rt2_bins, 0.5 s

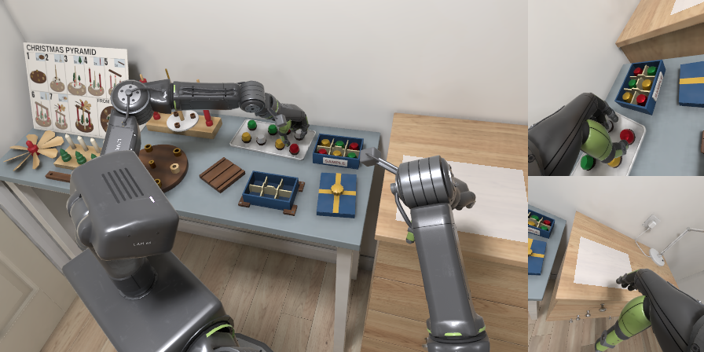R 475 -291 227, 0 0 -100, 100 0 0, 96, tips 15 -12 123, 21 106 124, 4 106 125, -13 107 122, -28 104 102. L 613 186 63, 3 -1 -100, -98 22 -3, 22, tips 15 -21 124, 15 -72 125, 6 -43 74, -10 -40 66, -21 -39 60. Base. Camera -12 -449 848, 42 55 -72, 71 -69 -11

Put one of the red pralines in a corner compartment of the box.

0 128 128 128 128 128 128 0 128 128 128 128 128 128 128 128 128 128 128 128 128 128 128 128 128 124 127 129 129 196 128 128 128 128 128 128 128 128 128 128 128 128 128 128 128 128 128 128
